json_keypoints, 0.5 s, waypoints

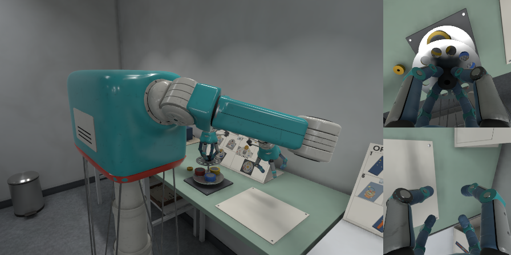R 479 -297 137, 43 -1 -90, 59 -75 29, 59, tips 0 -36 123, 37 0 123, 0 36 123, -36 0 123. L 388 -27 127, 0 -1 -100, 32 -95 1, 21, tips 0 17 123, 17 0 122, 0 -17 123, -17 0 122. Base. Camera -322 -720 532, 64 73 -26, 75 -66 0
{"right": {"points": [427.5, -296.0, 245.5, 455.3, -267.4, 125.6, 502.4, -326.8, 148.5], "thumb": [0.0, -36.3, 122.9], "index": [37.2, 0.0, 123.5], "middle": [0.0, 36.4, 123.4], "ring": [-36.5, 0.0, 122.9]}, "left": {"points": [387.6, -25.6, 247.1, 394.5, -46.1, 127.3, 381.3, -7.4, 126.9], "thumb": [0.0, 17.2, 122.6], "index": [17.2, 0.0, 122.4], "middle": [0.0, -17.1, 122.6], "ring": [-17.0, 0.0, 122.4]}, "base": [0.0, 0.0, 0.000]}

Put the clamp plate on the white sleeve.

{"right": {"points": [427.3, -296.0, 245.6, 455.1, -267.3, 125.7, 502.3, -326.9, 148.6], "index": [37.1, 0.0, 123.5], "middle": [0.0, 36.2, 123.4], "ring": [-36.1, 0.0, 122.8]}, "left": {"points": [388.7, -25.1, 240.4, 393.5, -38.9, 120.6, 385.0, -14.2, 120.2], "thumb": [0.0, 4.5, 116.2], "index": [-1.5, 0.0, 112.3], "middle": [0.0, 1.7, 112.5], "ring": [1.8, 0.0, 112.3]}, "base": [0.1, 0.0, 0.000]}
